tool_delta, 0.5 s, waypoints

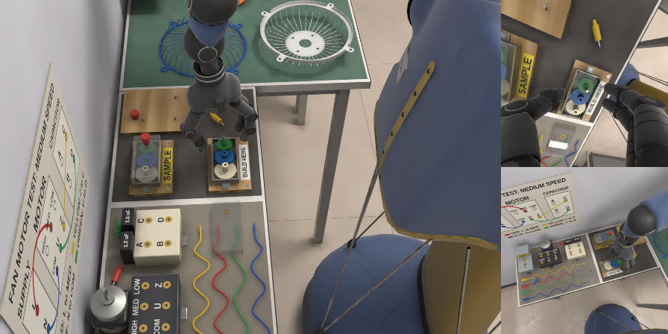R -56 1020 888, 10 100 0, 93 -9 36, 67, tips 0 -46 176, 15 43 178, -15 44 178. Base. Camera 1093, 0 79 62, 100 0 0

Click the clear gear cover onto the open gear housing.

R399469492507502520503t500499500i500502500m500502500 B500500500
